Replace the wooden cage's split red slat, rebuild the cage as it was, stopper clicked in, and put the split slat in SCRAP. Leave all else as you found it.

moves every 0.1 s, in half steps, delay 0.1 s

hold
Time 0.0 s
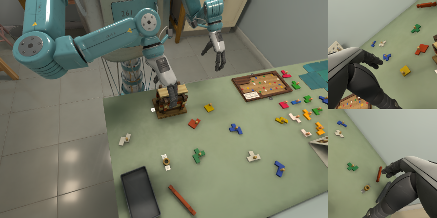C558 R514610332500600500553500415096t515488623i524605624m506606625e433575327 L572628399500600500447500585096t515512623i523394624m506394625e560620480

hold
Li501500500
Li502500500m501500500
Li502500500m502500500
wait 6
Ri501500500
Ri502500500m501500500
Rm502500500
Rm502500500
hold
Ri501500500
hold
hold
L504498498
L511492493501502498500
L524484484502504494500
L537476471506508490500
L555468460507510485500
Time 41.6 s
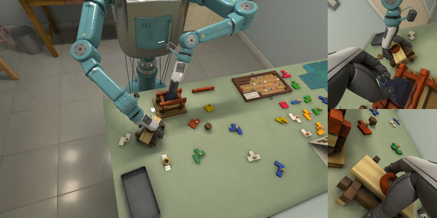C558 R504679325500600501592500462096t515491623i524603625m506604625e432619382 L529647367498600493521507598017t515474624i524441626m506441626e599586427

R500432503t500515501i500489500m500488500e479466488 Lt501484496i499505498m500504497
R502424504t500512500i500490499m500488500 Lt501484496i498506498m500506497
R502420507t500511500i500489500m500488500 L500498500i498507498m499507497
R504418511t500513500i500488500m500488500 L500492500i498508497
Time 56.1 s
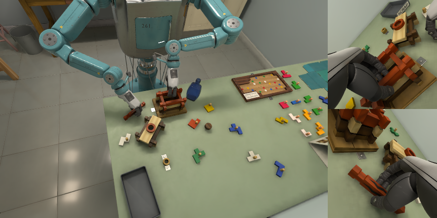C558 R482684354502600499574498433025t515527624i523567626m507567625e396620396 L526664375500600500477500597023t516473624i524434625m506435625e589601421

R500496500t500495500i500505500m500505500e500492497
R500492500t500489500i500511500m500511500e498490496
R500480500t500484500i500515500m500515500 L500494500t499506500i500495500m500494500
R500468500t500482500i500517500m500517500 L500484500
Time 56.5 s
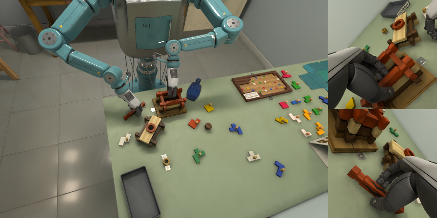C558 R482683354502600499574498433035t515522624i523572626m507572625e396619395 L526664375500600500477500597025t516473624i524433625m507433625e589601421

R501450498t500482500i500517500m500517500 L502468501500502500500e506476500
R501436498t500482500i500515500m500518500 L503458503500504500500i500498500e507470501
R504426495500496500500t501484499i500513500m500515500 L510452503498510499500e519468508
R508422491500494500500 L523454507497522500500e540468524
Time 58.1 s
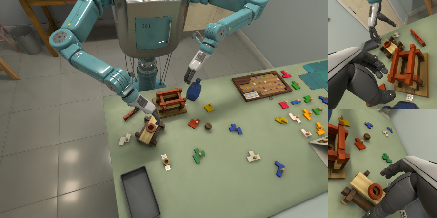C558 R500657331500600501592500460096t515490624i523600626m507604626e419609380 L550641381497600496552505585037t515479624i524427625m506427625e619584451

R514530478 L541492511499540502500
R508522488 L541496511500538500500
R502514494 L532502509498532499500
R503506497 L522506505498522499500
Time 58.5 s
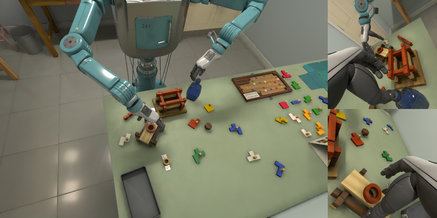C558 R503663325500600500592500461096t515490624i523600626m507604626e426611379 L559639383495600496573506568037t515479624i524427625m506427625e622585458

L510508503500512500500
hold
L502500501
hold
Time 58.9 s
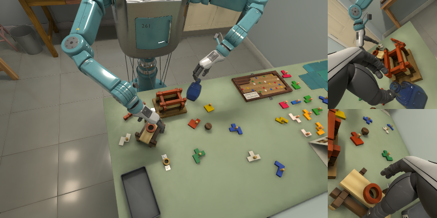C558 R504664325500600500592500460096t515490624i523600626m507604626e427612379 L561640384495600495580507560037t515479624i524427625m506427625e623587459

hold
L500508500
L500516500
L500526500
L500532500500502500500
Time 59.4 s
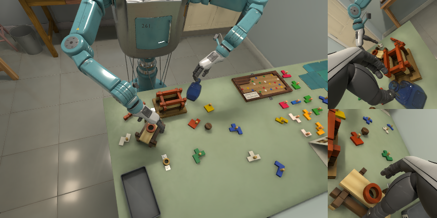C558 R504664325500600500592500460096t515490624i523600626m507604626e427612379 L562642384495600496580507560037t515479624i524427625m506427625e623588459

L500532500
L499528502t500498500i500502500m500502500
L499520502t500496500i500504500m500504500
L500512500i500504500m500504500e500498500
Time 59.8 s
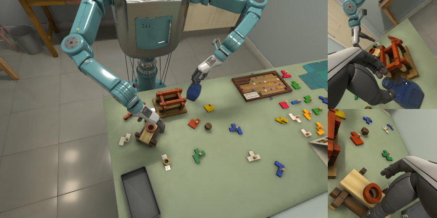C558 R504664325500600500592500460096t515490624i523600626m507604626e427612379 L562648384495600496580507559036t515479624i524428625m506427625e623591458

Lt500496500i500504500m500504500
L500502500t500497500i500504500m500504500
Lt500497500i500504500m500504500
Lt500497500i500504500m500504500
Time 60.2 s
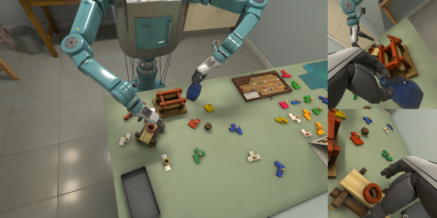C558 R504664325500600500592500460096t515490624i523600626m507604626e427612379 L562649384495600496580507559026t515474624i524433625m506433625e623590458

Lt500497500i500504500m500504500
Lt500497500i500504500m500504500
Lt500496500i500505500m500504500
Lt500501500i500505500m500504500
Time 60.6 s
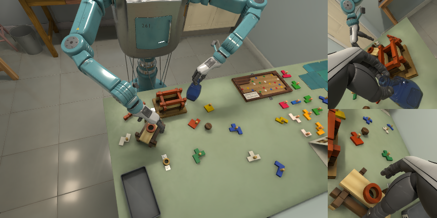C558 R504664325500600500592500460096t515490624i523600626m507604626e427612379 L562649384495600496580507559019t515472624i524438625m506438625e623591458

Lt500501500i500501500m500499500
Lt501494499i499502499m500502499
Lt501486497i499504498m500504498
L500498500t502483495i498507497m500507497
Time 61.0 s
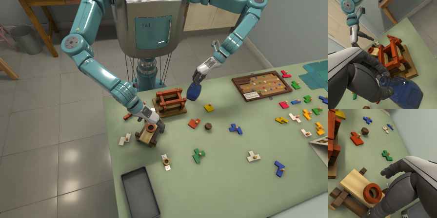C558 R504664325500600500592500460096t515490624i523600626m507604626e427612379 L562649384495600496580507559018t515472624i524440626m506439625e623591458

L500492500
L500484500i498508497m499508497
L500470500
L498458499
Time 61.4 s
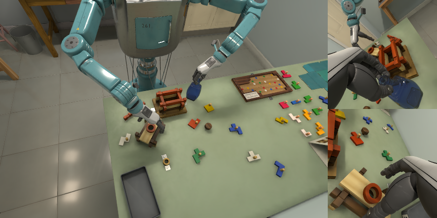C558 R504664325500600500592500460096t515490624i523600626m507604626e427612379 L562648384495600496580507559015t515469624i524439625m506440625e623590458

L497440497499498502500t501485496m500507497
L493428496500494500500
L485418493500490500500e495462493
Re497494497 L479414490500488500500e492456488
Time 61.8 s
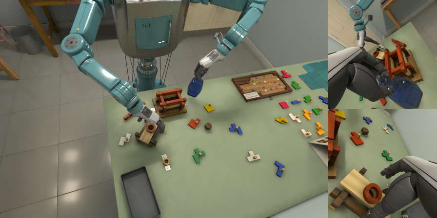C558 R504664325500600500592500460096t515490624i523600626m507604626e427612379 L561637384495600495579507561015t515470624i523439625m506440625e623586459

L473418485502484501500e489456485
L467426483500480500500e483454477
L461436480500476500500
L456446478500472500500
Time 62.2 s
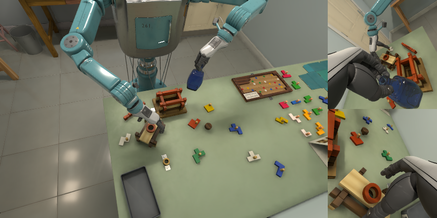C558 R504663325500600500592500460096t515490624i523600626m507604626e427611379 L556620381495600495572507569015t515470624i523439625m506440625e621577455

L451456474499470502500
L446466470499468502500
L444480471500464500500
L442490469500462500500
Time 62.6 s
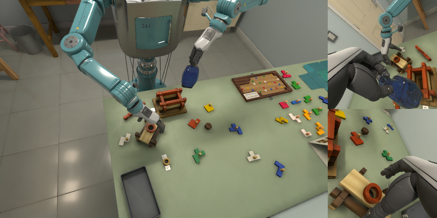C558 R504664325500600500592500460096t515490624i523600626m507604626e427611379 L546611376496600494556507583015t515470624i523439625m506440625e614569448

L444504471500464500500t500485495i499508498e448466453
L448514472499468502500e448472456
L457524477499472502500e456488460
L466528482499478502500e463502463
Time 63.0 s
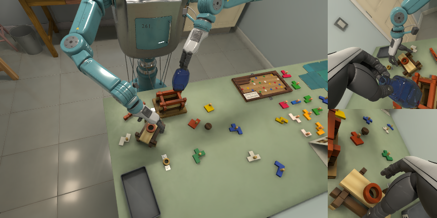C558 R504664325500600500592500460096t515490624i523600626m507604626e426611379 L534612370498600494534507594014t515470624i524440625m506440625e604562438

L476534488500484500500e471508470
L484534491500490500500e481510479
L491528495e489506488
L497518500500498500500e495506493
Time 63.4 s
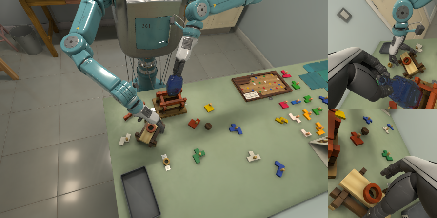C558 R504664325500600500592500460096t515490624i523600626m507604626e427611379 L529618367499600493521507597014t515470624i524440625m506440625e597563432

L499506502
L499502502
hold
hold
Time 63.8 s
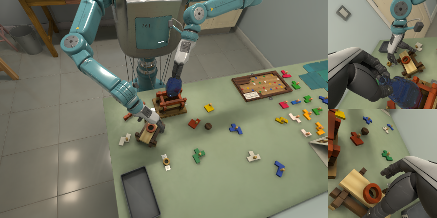C558 R504664325500600500592500460096t515490624i523600626m507604626e427611379 L528621367499600493521507598014t515470624i524440625m506440625e597564431

hold
R499506502 L502506501
R499516502 L503516500
R497532500 L503532500502500501500
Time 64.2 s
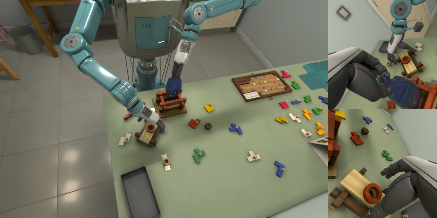C558 R504664325500600500592500460096t515490624i523600626m507604626e427611379 L528622367499600493521507598014t515470624i524440625m506440625e597564431

R497542500 L502546501
R499548502 L502556501
R500548500 L500560500e498532487
R500540500 L500558500e495528488
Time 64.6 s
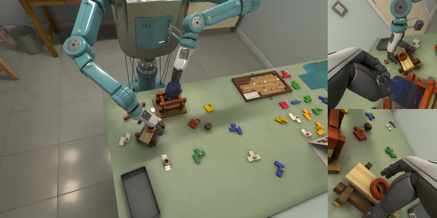C558 R503672325500600500592500460096t515490624i523600626m507604626e428615380 L529631367498600494521506598014t515470624i524440625m506440625e598569429

R500532500t500505501i500501500m500498500 L500550500
R500520500t500507501i500499500m500496500 L500540500
R499514502i500499499 L499532502
R500506500t500504500i500498500m500496500 L500524500
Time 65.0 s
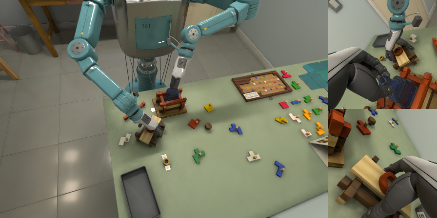C558 R503679325500600500592500460092t515494625i523600626m507602626e429618381 L529642367498600494521506598014t515470624i524440625m506440625e597575427

Rt500503500i500497500m500496500 L500522500
Rt500503500i500496500m500496500 L500516500
Rt500503500m500496500 L500514500t500489497i499506498m500505498
Rt500503500i500503500m500495500 Lt500496499i500502499m500502499
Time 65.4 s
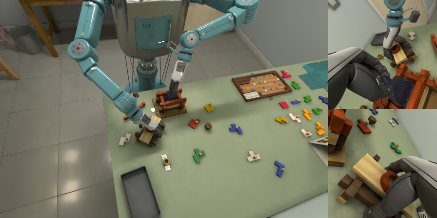C558 R503680325500600500592500460082t515499625i523597626m507597626e430618381 L529646367498600494521506598014t515470624i524440625m506440625e597578426

Rt500503500 L500502500t500501500i500499500m500499500
Rt500503500m500501500 Lt500501500i500498500m500499500
Ri500501500m500502500 Lt500501500i500498500m500498500
Ri500499500m500498500 Lt500502500i500498500m500498500
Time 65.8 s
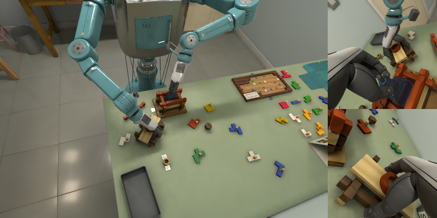C558 R503680325500600500592500460080t516503625i523600626m507595626e430618381 L529647367498600494521506598019t514472624i524438625m506438625e597579426

Rt500507501i500496501m500494500 Lt500505500i500493500m500493500
Rt500513500i500493501m500491499 Lt501509500i500490500m500490500
Rt500514500i500493501 Lt501506500
Rt500514500m500491500
Rm500490499 Lm500498500
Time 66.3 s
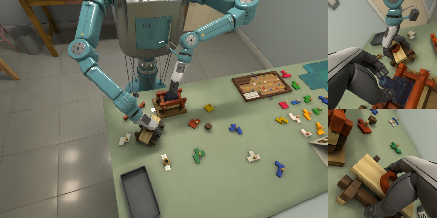C558 R503680325500600500592500460074t516505625i523595627m507594625e430618381 L529647367498600494521506598035t515479624i524429625m506429625e597579426

hold
Rt500514499
Lt500499500
hold
Rt500514500
Lt500503500i500497500m500497500
L500492500t500506500i500494500m500494500
Rm500491500 L500484500
L500472500
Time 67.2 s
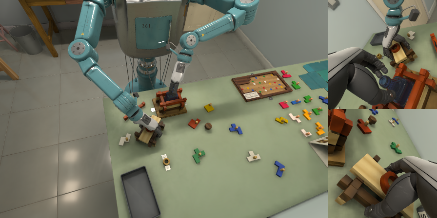C558 R503680325500600500592500460074t516505625i523594627m507593625e430618381 L529647367498600494521506598042t515481624i524424625m506424625e597579426

R500498500 L502464501e502474507
R500488500 L507468498e504474508
R502474501 L515478492500498500500
R503448503499502502500m500490499 L528492482501496498500
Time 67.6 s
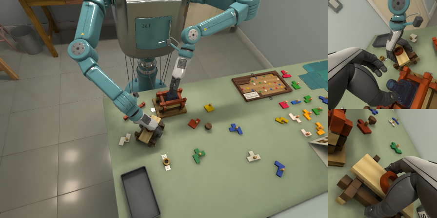C558 R503679325500600500592500460074t516505625i523595627m507593625e429618381 L529641366498600494521506598048t515485624i524421625m506421625e598574427

R503426505500504500500 L542504475501494498500
R508406515500508500500e477452491 L554518467503492500500
R513398524500514500500 L564530462503490500500
R521396537500520500500 L568536460503490500500
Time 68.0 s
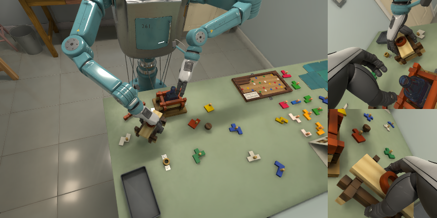C558 R504666327500600500591500458074t516505625i523595627m507593625e425612380 L537641361499600495517505598048t515485624i524421625m506421625e600575429

R527404546502524501500 L569542459500490500500
R533410557500530500500 L569544459500490500500
R536420562501536498500 L568546460501490498500e503520500
R538434566501538498500 L565546461503490500500
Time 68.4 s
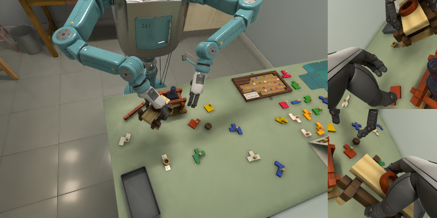C558 R509645336499600499582500443074t516505625i524595627m507593625e423603378 L551649353499600496509504599048t515485624i524421625m506421625e603581430

R540446568501540498500 L565546461503490500500
R541460569500540500500 L565548461500490500500
R541468569502540501500e555474491 L564550462500490500500
R541478569503538500500 L559550464501490498500
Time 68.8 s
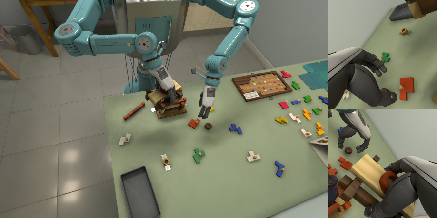C558 R517634350500600499563499422074t516505625i524595627m507593625e429598376 L565659345499600498502502600048t515485624i524421625m506421625e602586429

R540486568501538498500 L557550467501492498500
R536500562500536500500 L546544471500494500500
R531510553500530500500 L537536479500494500500
R520516535500520500500 L523526485
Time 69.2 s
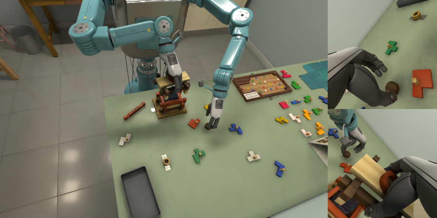C558 R525631364500600500540500408074t516505625i524595627m507593625e443595376 L577670338500600500497500600048t515485624i524421625m506421625e599594426

R510518519 L512518492
R503512505
R502504501
R500500500500502500500 L500500500
